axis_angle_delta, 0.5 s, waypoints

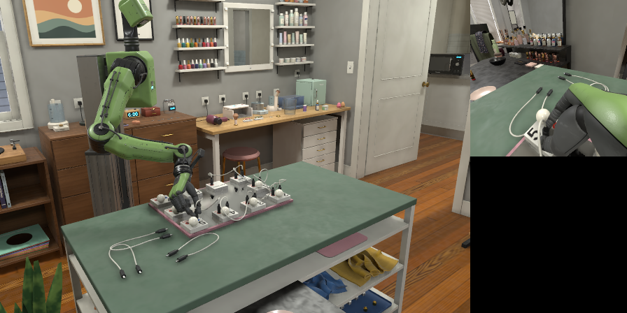R 386 -606 895, 53 -33 -78, -51 -86 2, 4, tips 15 33 124, 15 61 125, 7 43 73, -10 40 66. Base. Camera 563 -1697 1415, -4 96 -29, 100 3 -2

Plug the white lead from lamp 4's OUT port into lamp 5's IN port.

position: -0.1 0.0 0.0; rotation: 0.03 0.11 -0.99 0.5; gripper: 0.0; thumb: 0.1 0.6 -0.2; index: 0.2 -0.9 -0.2; middle: 0.0 0.0 0.0; ring: 0.0 0.0 -0.1
base: 0.0 0.0 0.0
